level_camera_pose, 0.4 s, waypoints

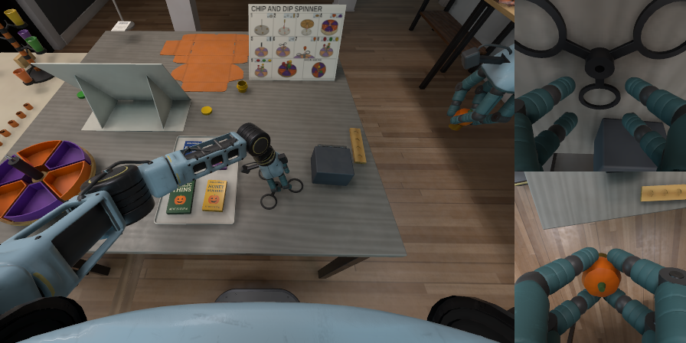R 420 307 330, 0 100 0, 15 0 99, 6, tips 20 -9 130, 19 14 130, -19 9 130, -19 -7 129. L 81 610 364, 42 91 2, -5 0 100, 42, tips 18 29 131, 19 -29 131, -19 -29 131, -19 29 131. Base. Head 0 57. Camera 657, 0 84 54, 100 0 0
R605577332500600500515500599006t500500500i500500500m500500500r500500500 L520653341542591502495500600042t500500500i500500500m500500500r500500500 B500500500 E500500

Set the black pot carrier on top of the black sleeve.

R605577332500600500516500599000t498520489i500469481m500471481r500526482 L520655341542591502494500600023t500494499i500508498m500508498r500492498
